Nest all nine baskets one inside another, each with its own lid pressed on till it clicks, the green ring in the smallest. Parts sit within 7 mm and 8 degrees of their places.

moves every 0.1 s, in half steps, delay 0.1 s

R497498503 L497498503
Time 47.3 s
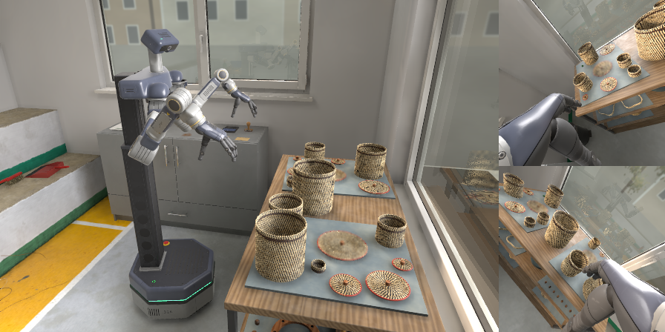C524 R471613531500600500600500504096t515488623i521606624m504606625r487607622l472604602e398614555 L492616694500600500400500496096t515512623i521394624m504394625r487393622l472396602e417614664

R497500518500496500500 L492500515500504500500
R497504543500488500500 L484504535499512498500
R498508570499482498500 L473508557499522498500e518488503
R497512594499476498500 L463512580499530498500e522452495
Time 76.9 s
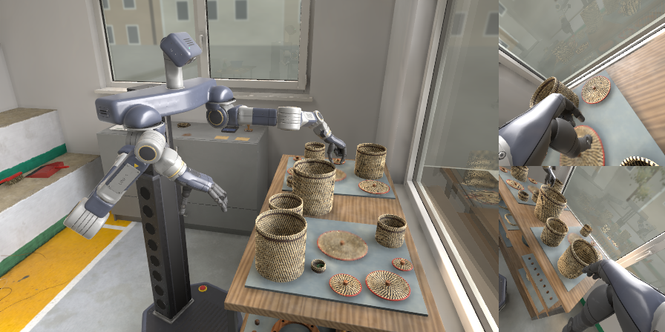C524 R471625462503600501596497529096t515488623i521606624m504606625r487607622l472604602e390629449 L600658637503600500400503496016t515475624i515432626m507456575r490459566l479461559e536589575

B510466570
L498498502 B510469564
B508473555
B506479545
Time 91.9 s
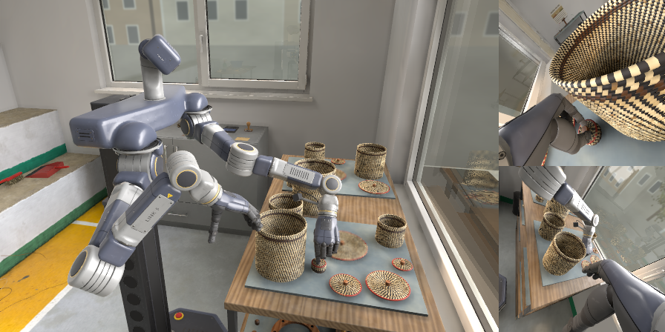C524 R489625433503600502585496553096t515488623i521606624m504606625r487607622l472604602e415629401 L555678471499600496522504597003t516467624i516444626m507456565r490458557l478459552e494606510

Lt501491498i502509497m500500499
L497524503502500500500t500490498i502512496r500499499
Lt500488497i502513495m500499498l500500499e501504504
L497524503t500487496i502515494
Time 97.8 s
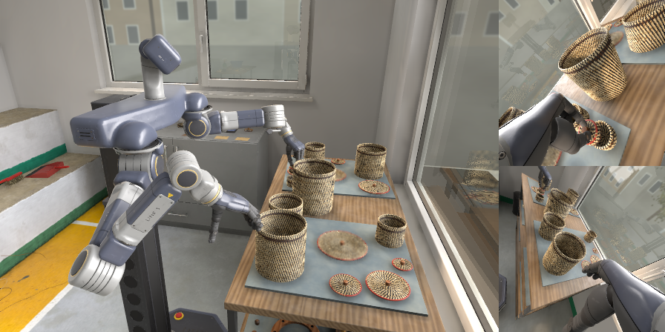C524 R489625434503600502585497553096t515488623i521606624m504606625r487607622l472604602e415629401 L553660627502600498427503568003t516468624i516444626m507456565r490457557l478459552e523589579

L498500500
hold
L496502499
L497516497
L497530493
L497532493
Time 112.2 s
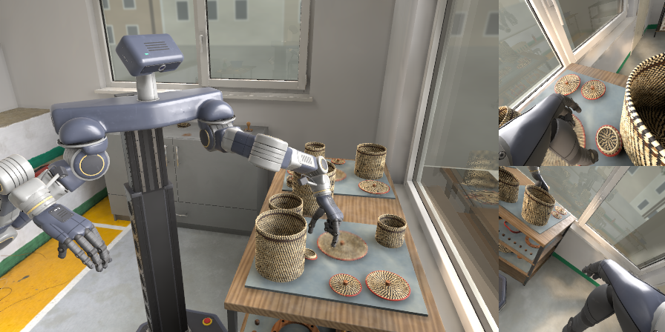C524 R405625408503600499597497477096t515488623i521606624m504606625r487607622l472604602e330629438 L558669489473595484430492571053t515499624i515407625m506456574r490460566l479461560e512586469

L467514504
L470512505e493498497
L481506503e493496497
hold
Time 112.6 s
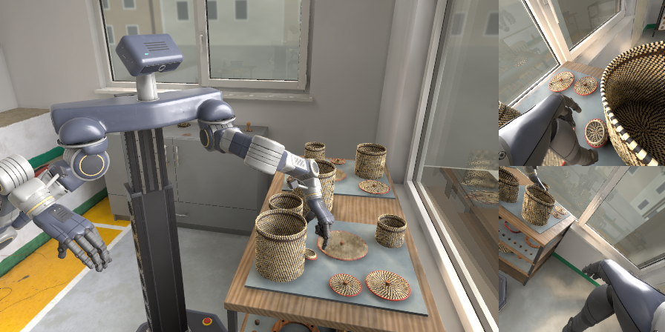C524 R405625408503600499597497477096t515488623i521606624m504606625r487607622l472604602e330629438 L552672490473595484430492571053t515499624i515407625m506456574r490460566l479461560e510586467

hold
hold
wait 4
L501502502
hold
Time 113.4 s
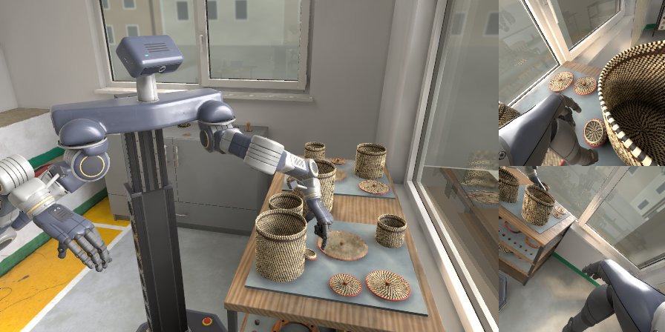C524 R405625408503600499597497477096t515488623i521606624m504606625r487607622l472604602e330629437 L552672489473595484430492571053t515499624i515407625m506456574r490460566l479461560e510586467

hold
L499498503
hold
L499502503
L497514499503500501500
L494526494504498500500
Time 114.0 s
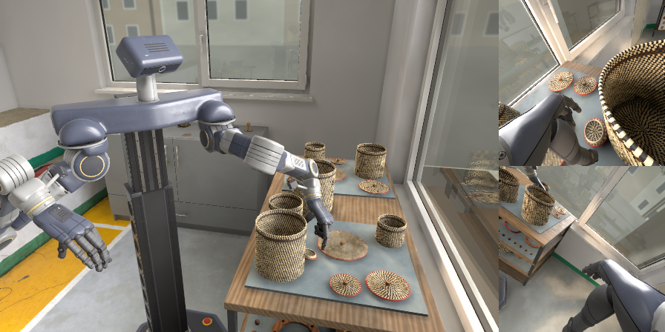C524 R405625408503600499597497477096t515488623i521606624m504606625r487607622l472604602e330629437 L553673490473595484430492571053t515499624i515407625m506456574r490460566l479461560e510587467

L493528493504496500500
L492526495
L493524497503500501500
L494522499e500508500
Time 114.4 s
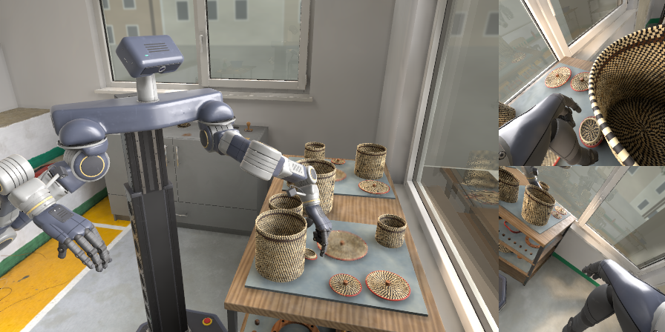C524 R405625408503600499597497477096t515488623i521606624m504606625r487607622l472604602e330629437 L551679488473595487429490569053t515499624i515407625m506456574r490460566l479461560e507591466

L494520499
L496518500
hold
L498502501
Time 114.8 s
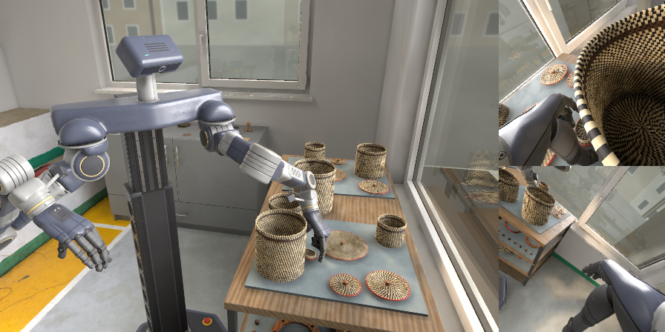C524 R405625408503600499597497477096t515488623i521606624m504606625r487607622l472604602e330629437 L550683487473595487429489570053t515499624i515407625m506456574r490460566l479461560e508592466

hold
Lt500494500i500505500
hold
Lt500494500i500505500
Lt500495500i500505500
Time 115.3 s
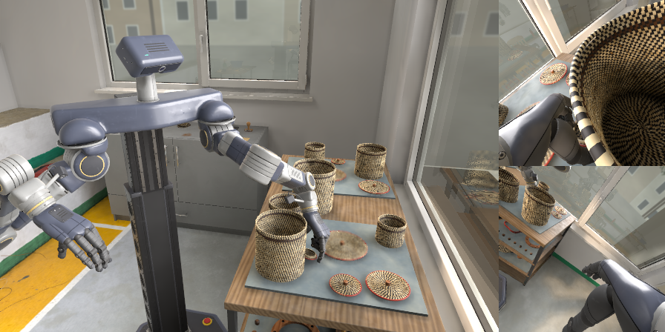C524 R405625408503600499597497477096t515488623i521606624m504606625r487607622l472604602e330629437 L550683487473595487429489570046t515494624i515411625m506456574r490460566l479461560e507592466

Lt500495500i500505500
Lt500495500i500505500
Lt500499500i500501500
Lt501495500i501505500m500500499r500500499l500500499
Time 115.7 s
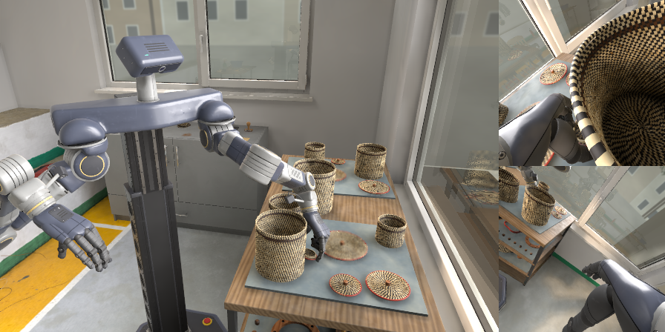C524 R405625408503600499597497477096t515488623i521606624m504606625r487607622l472604602e330629437 L550683487473595487429489570040t515491624i515415625m506456574r490460566l479461560e507592466

Lt501491500i501510500m500500497r500500497l500500497
Lt501488500i501512500l501500497
Lm500500497r500500497
Lt501488499i501512499m500500497r500500497l501499497
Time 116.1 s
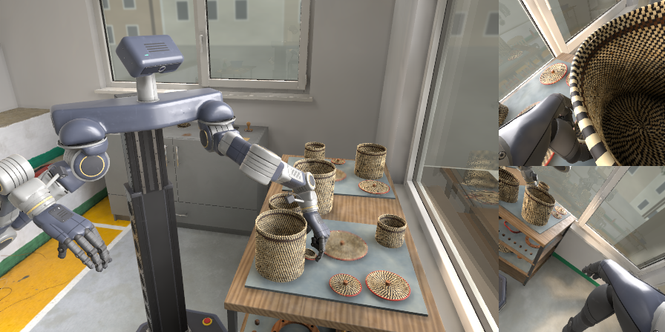C524 R405625408503600499597497477096t515488623i521606624m504606625r487607622l472604602e330629437 L550683487473595487429489570039t515490625i515416626m506456571r490460563l479461557e507592466

Lm500500497
Lm500500497r500500497
Lt500488499m500500497r500499497l500500498
L505492504
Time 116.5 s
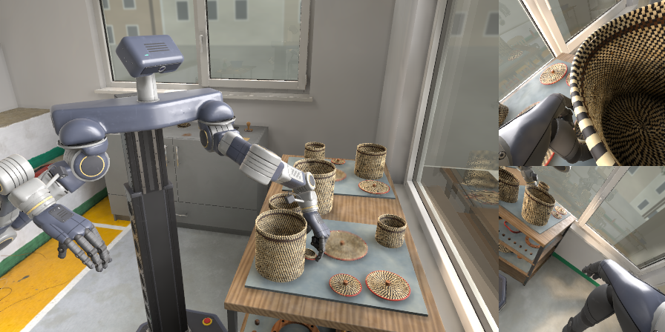C524 R405625408503600499597497477096t515488623i521606624m504606625r487607622l472604602e330629437 L550683487473595487429489570039t515490624i515417625m506456568r490460560l479460554e507592466

L513476506m500500497r500499497l500499498
L520462506
L528458506t501488499m500500497r500499498l500499498e508474505
L536464501496496500500e515478509
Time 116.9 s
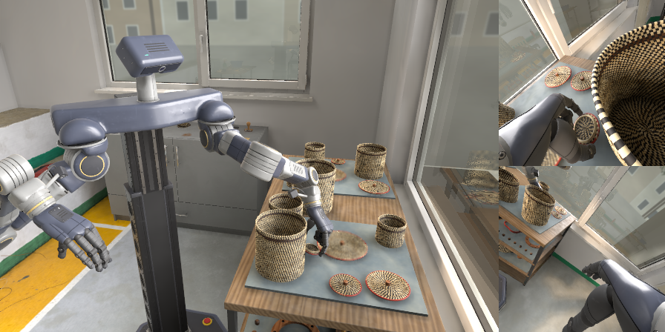C524 R405625408503600499597497477096t515488623i521606624m504606625r487607622l472604602e330629437 L554676488473595487429489569038t515490624i515417625m506456565r490459557l479459552e509589467

L542472495490492504500e528482518
L550482490484486505500m500499499r499499499l500499500
L559492482478480507500
L564498478476478508500
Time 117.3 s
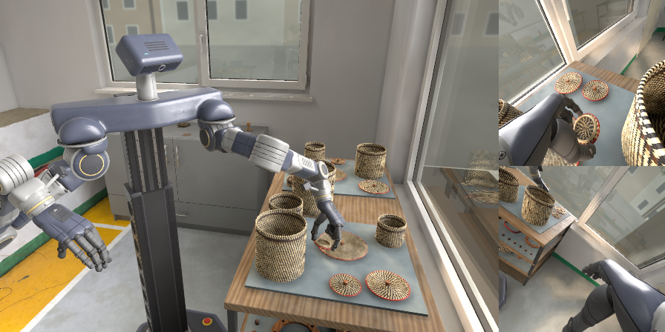C524 R405625408503600499597497477096t515488623i521606624m504606625r487607622l472604602e330629438 L565672485471592474422494563039t515490624i515417625m506455563r490458556l478458551e516586471

L569498478475478509500e543500534
L571498477472476508500e546504540
L569496475472474508500e540506537
L569498475475474509500e530516529
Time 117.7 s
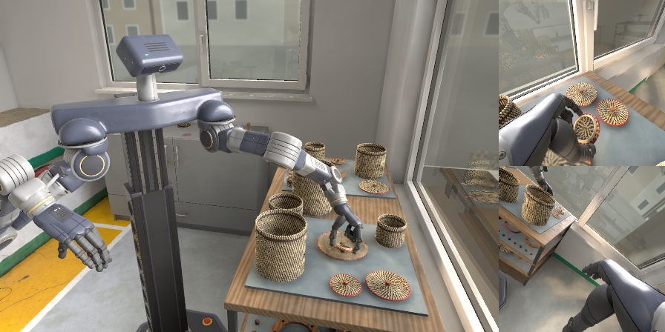C524 R406625408503600499597497477096t515488623i521606624m504606625r487607622l472604602e330629438 L581671478472583451413499549039t515490624i515417625m506455563r489458556l478458551e526587480

L568498476475476509500e524536523
L563498477475478506500e518536517
L555500479477480505500e512536516
L546504483480482506500e512534516
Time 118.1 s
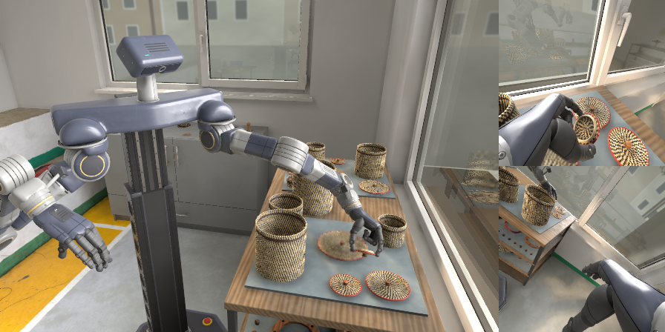C524 R406625408503600499597497477096t515488623i521606624m504606625r487607622l472604602e330629437 L595671472476570433406501534039t515490624i515417625m506455563r489458556l478458551e530595484

L541510486484484505500e509532514
L536516489486484504500e505536511
L533522493486486504500e505538516
L529526494489492502500
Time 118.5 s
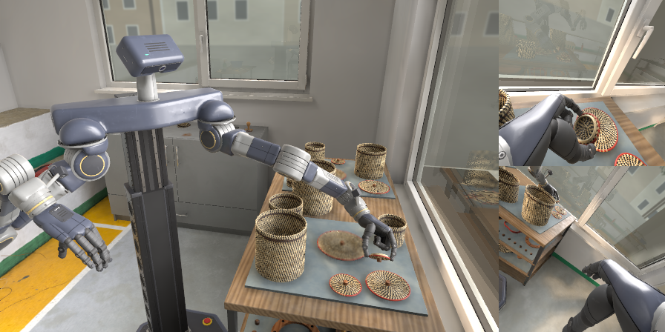C524 R406625408503600499597497477096t515488623i521606624m504606625r487607622l472604602e330629438 L604674469481561423403500524039t515490624i515417625m506455563r489458556l478458551e532602488

L526526496496496500500t502488499r500499500
L519518497
hold
hold
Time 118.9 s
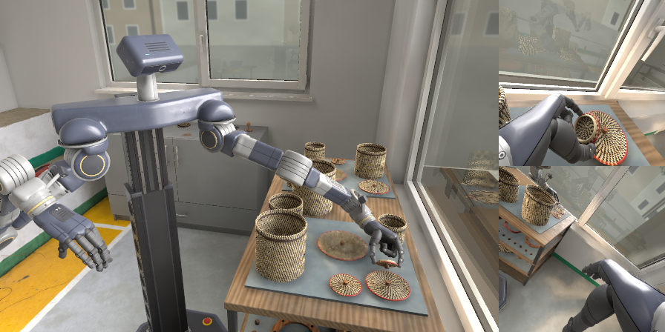C524 R406625408503600499597497477096t515488623i521606624m504606625r487607622l472604602e330629438 L608679468482560422402500522039t516490624i515417625m506455563r490457556l478458551e534607492

hold
hold
hold
L498506501504500500500
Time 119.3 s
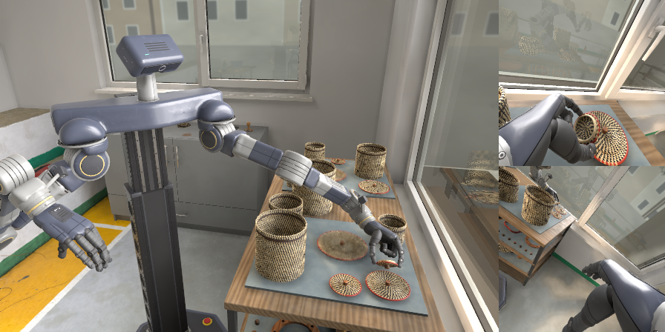C524 R406625408503600499597497477096t515488623i521606624m504606625r487607622l472604602e330629438 L608678468483560422402500522039t516490624i515417625m506455563r490457556l478458551e534607492

L499512503506500499500
L498512501506500499500
L498508501
L498506501
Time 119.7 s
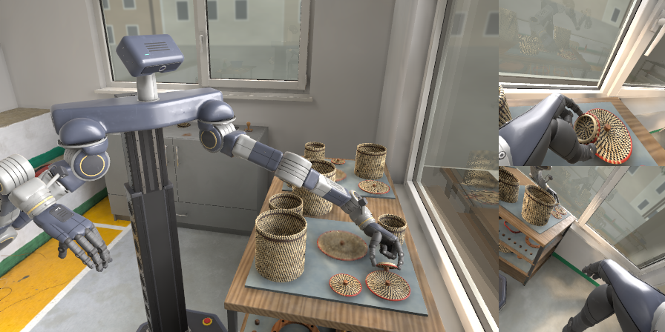C524 R406625408503600499597497477096t515488623i521606624m504606625r487607622l472604602e330629438 L608681468483563424402500522039t516490624i515417625m506455563r490457556l478458551e533608491

L499506503
hold
Lt500491500i500509500
Lt500497500i500503500
Lt500501500i500499500
Lt499502500i500498500
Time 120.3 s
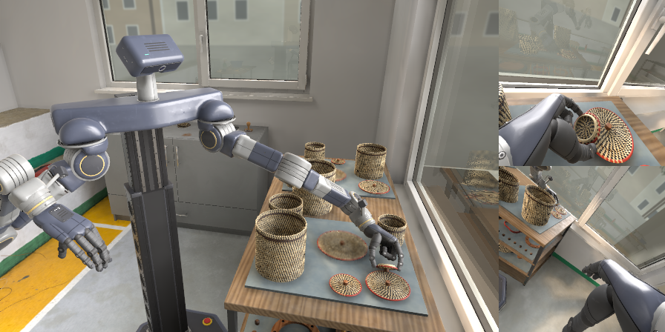C524 R405625408503600499597497477096t515488623i521606624m504606625r487607622l472604602e330629438 L608682468483563424402500522040t517490624i515416625m506455563r490457556l478458551e533609492

Lt499503500i500497500
Lt499504500i500496500
Lm500500501r500500501l500500501
Lm500501505r500502503l501502503
